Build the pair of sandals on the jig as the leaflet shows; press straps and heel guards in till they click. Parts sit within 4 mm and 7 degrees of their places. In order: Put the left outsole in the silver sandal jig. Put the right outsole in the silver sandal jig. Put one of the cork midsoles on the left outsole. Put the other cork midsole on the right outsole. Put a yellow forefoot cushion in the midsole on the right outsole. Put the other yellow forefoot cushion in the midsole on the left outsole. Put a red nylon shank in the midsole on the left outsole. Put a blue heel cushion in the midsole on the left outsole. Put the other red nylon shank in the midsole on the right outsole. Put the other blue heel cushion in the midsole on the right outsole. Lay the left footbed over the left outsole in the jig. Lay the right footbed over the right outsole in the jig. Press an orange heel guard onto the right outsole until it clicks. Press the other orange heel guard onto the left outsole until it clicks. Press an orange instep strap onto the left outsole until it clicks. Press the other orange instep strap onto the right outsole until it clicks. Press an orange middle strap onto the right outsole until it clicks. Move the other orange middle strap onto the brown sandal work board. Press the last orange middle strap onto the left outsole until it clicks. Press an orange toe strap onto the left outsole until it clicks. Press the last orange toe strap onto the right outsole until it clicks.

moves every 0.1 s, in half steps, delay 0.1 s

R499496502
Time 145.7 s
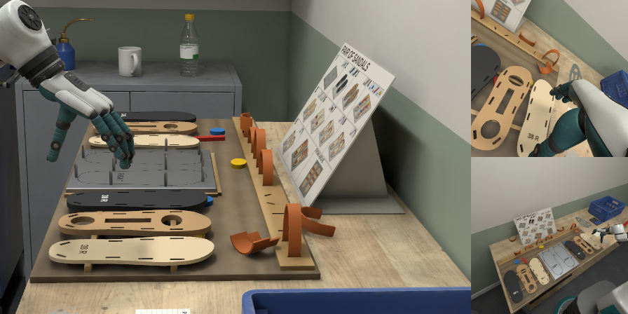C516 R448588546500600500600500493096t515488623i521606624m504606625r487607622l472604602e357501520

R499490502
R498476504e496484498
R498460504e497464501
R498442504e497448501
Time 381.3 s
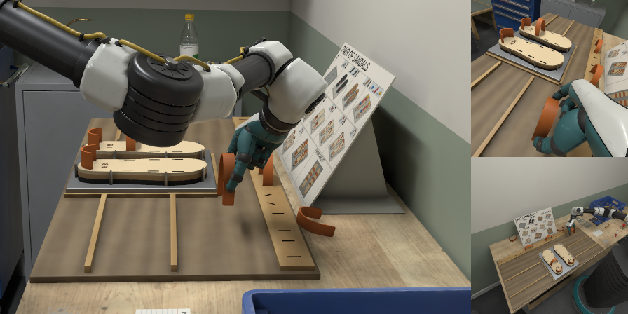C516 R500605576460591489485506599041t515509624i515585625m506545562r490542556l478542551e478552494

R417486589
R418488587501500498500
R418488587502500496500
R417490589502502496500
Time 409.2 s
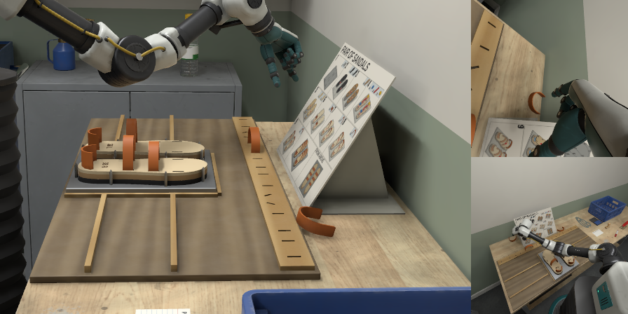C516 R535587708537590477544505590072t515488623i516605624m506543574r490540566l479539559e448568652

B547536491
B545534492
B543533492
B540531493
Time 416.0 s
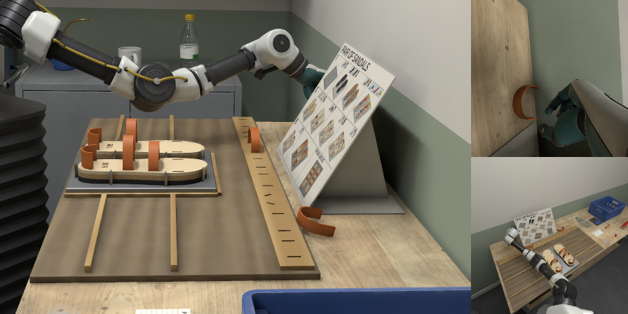C516 R564612715537582457575500566008t515530625i515563625m506543575r490540566l478539560e456592695

hold
hold
hold
hold
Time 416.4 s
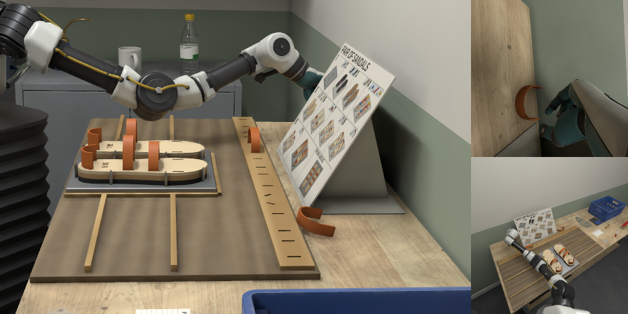C516 R565613715538582457575500566008t515530625i515563625m506543575r490540566l478539560e457596695

hold
R497520501500498500500
R497540501
R496554498500498500500
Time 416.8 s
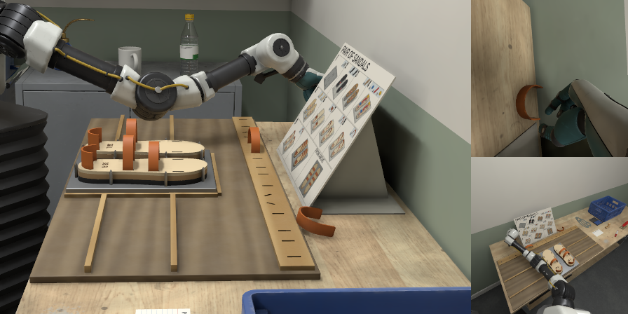C516 R565614715538582458575500566008t515530625i515563625m506543575r490540566l478539560e457596695

R496548498
R496538498
R496526500
R496514500
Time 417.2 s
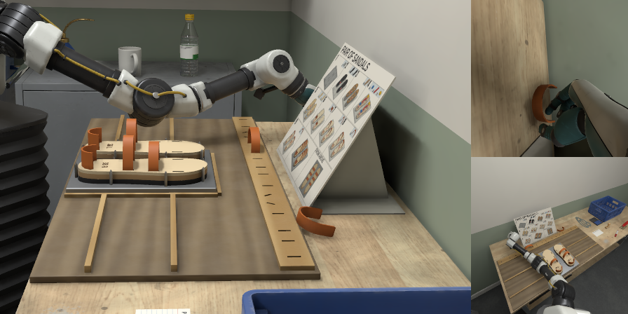C516 R565624715538582458574500567008t515530625i515563625m506543575r490540566l478539560e455599694

hold
hold
Rt500507500i500495500
hold
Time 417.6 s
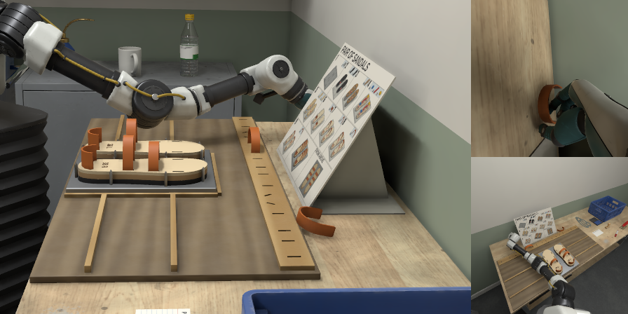C516 R565626715538582458574500567008t515530625i515563625m506543575r490540566l478539560e455600694

Ri500495500
Rt501506500i501495500
Rt501505500i501495500
Rt500506500i501495500
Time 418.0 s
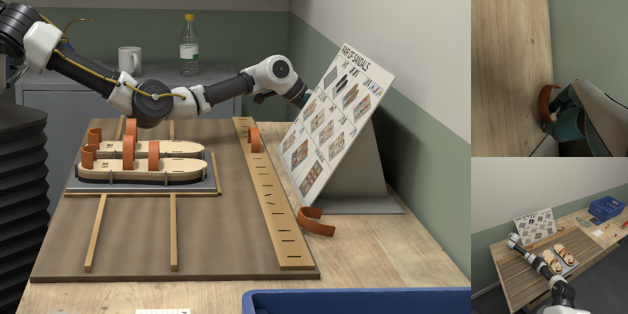C516 R565626715538582458574500567000t515537625i516557626m506543575r490540566l478539560e455600694

Rt500503499
Rt501507497i501494497m500500499r500500499l500500499
Rt501511496i501490496m500500497r500500497l501500497
Rt501513495i502489495
